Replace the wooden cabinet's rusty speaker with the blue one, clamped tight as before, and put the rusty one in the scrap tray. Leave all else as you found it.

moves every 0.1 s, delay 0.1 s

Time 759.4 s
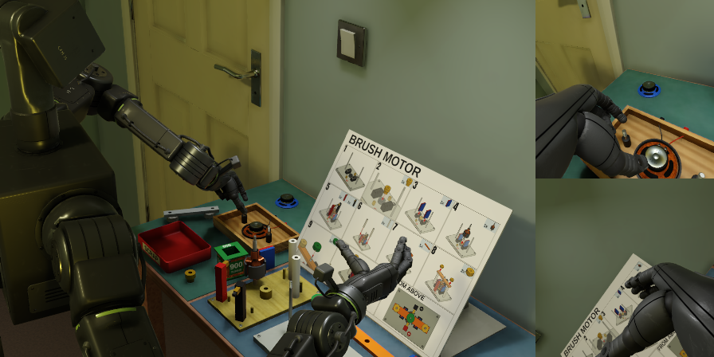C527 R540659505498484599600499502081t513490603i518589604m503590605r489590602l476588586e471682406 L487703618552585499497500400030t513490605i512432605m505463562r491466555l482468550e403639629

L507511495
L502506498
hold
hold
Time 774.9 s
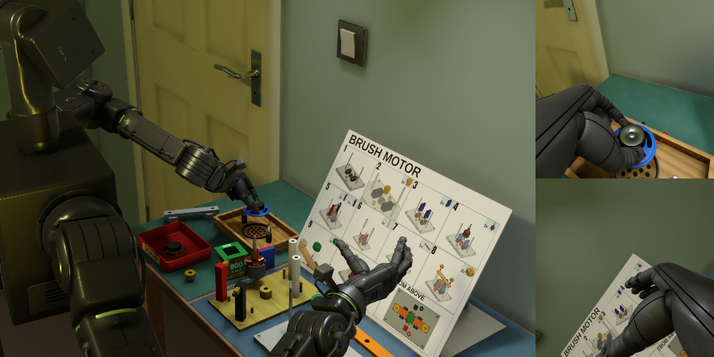C527 R540659505498484599600499502081t513490603i518589604m503590605r489590602l476588586e471682406 L492702616557582496493500400018t514481604i512439606m506462552r491464547l482465543e401647629

hold
Lt499478493i505526491
hold
L499500500
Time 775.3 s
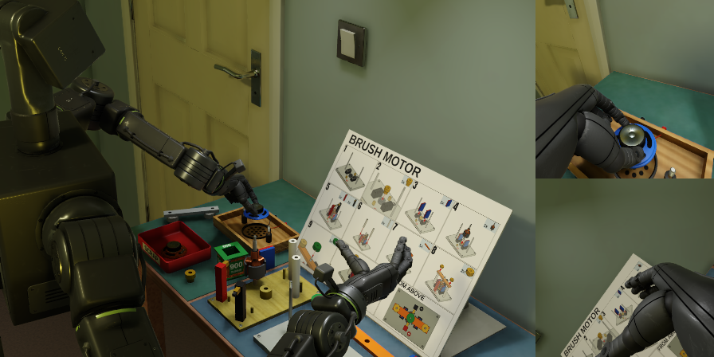C527 R540659505498484599600499502081t513490603i518589604m503590605r489590602l476588586e471682406 L491703615557582496493500400018t513481604i514439606m506462552r491464547l482465543e402648629

L499506500
L499512500
L499519499t505479494e506505498
L499522500
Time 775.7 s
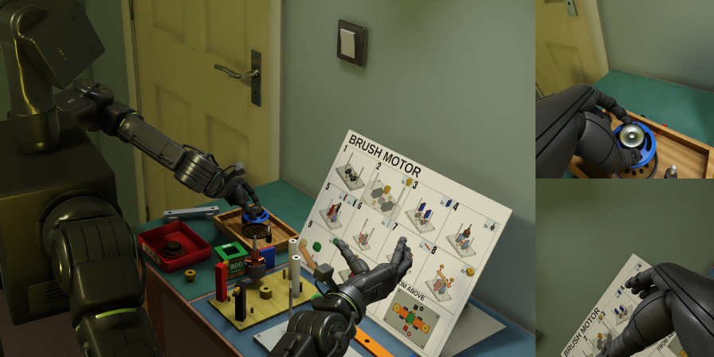C527 R540659505498484599600499502081t513490603i518589604m503590605r489590602l476588586e471682406 L491705615557582496493500400017t509480604i517439606m506462552r491464547l482465543e402648629

L499521499
L499517499
L499510499t504478494
L499505500
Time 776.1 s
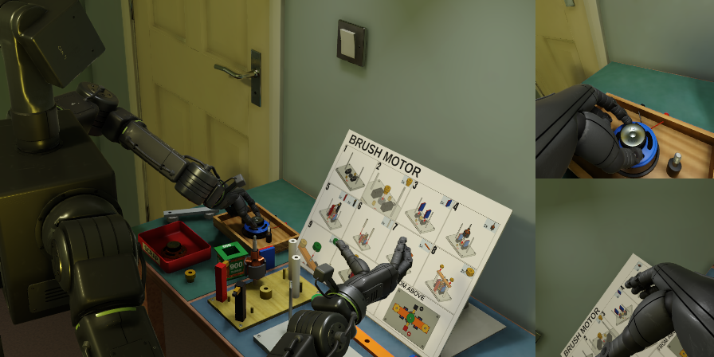C527 R540659505498484599600499502081t513490603i518589604m503590605r489590602l476588586e471682406 L491712615557582496493500400018t512481604i517439606m506462552r491464547l482465543e403650628

Lt505478494
hold
hold
L498500499
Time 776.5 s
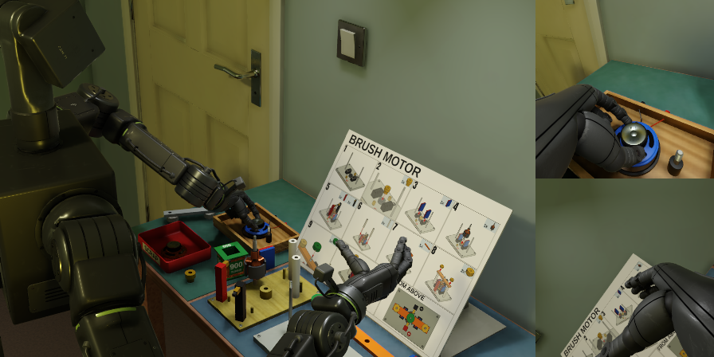C527 R540659505498484599600499502081t513490603i518589604m503590605r489590602l476588586e471682406 L491713615557582496493500400018t515481604i517439606m506462552r491464547l482465543e404651628

L497501498
L497502499
L498503499
L498503500
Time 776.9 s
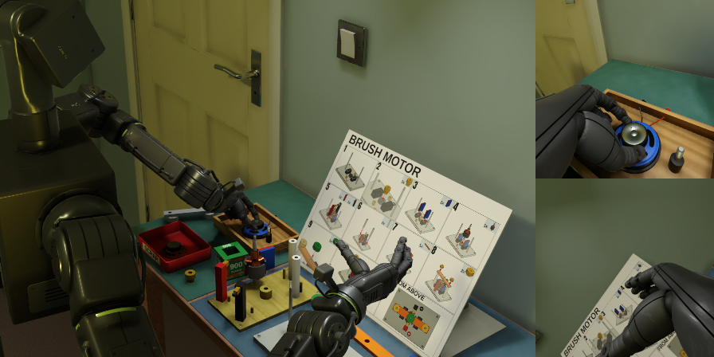C527 R540659505498484599600499502081t513490603i518589604m503590605r489590602l476588586e471682406 L491713615557582496493500400018t515481604i517439606m506462552r491464547l482465543e403651628

L499503499
hold
hold
L499500500t503478493
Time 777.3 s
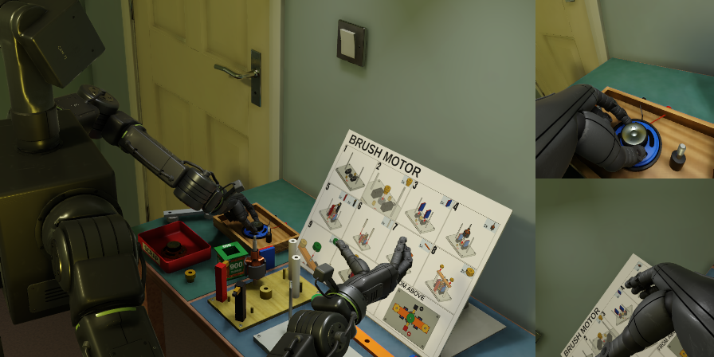C527 R540659505498484599600499502081t513490603i518589604m503590605r489590602l476588586e471682406 L491715615557582496493500400018t515481604i517439606m506462552r491464547l482465543e403652628

hold
Lt499478493i499525491
hold
hold
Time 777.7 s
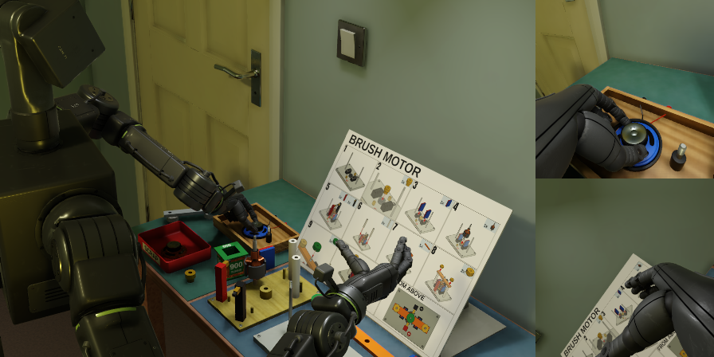C527 R540659505498484599600499502081t513490603i518589604m503590605r489590602l476588586e471682406 L491715615557582496493500400018t517481604i513439606m506462552r491464547l482465543e403652628

L498500499
L497501500
hold
L498501500
hold
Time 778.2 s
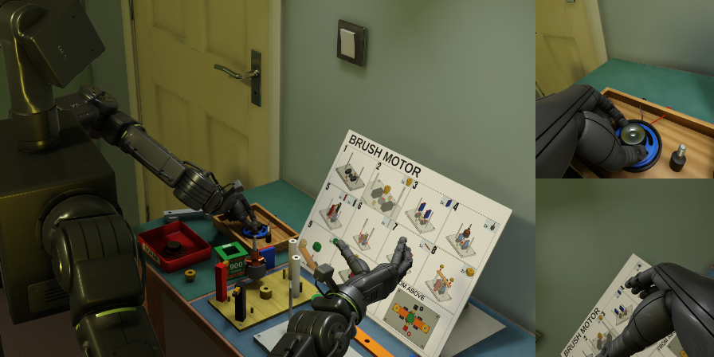C527 R540659505498484599600499502081t513490603i518589604m503590605r489590602l476588586e471682406 L491714615557582496493500400018t517481604i512440606m506462552r491464547l482465543e403652628

hold
hold
L500501501
hold
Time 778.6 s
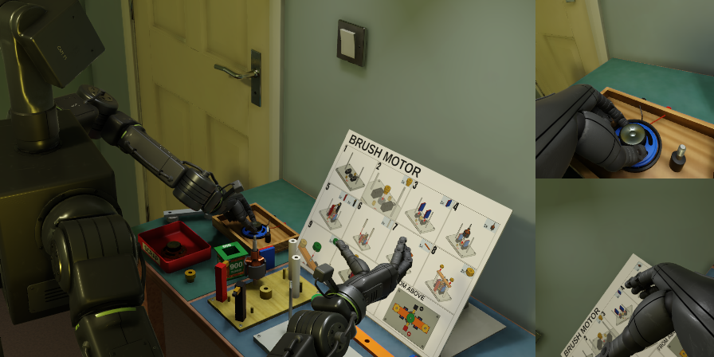C527 R540659505498484599600499502081t513490603i518589604m503590605r489590602l476588586e471682406 L490715615557582496493500400017t516481604i512440606m506462552r491464547l482465543e403652628

L500502500
hold
L499502500
hold
hold
L499500500500500500500
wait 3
